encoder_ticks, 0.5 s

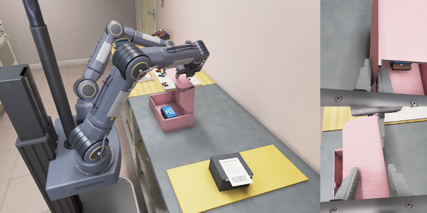R joints -26 35 -8 69 25 69 -76, 528 47 248, 2 65 -76, 100 -2 0, 46. L joints 14 36 10 75 25 74 -104, 546 148 155, 0 -76 -65, -100 2 -1, 7. Torso joints 467. Base. Camera 135 -818 708, 25 79 -56, 95 -31 0
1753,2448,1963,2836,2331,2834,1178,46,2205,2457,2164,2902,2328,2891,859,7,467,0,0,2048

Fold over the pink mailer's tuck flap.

1751,2450,1962,2840,2328,2829,1176,46,2206,2458,2164,2901,2329,2895,862,18,466,0,0,2048
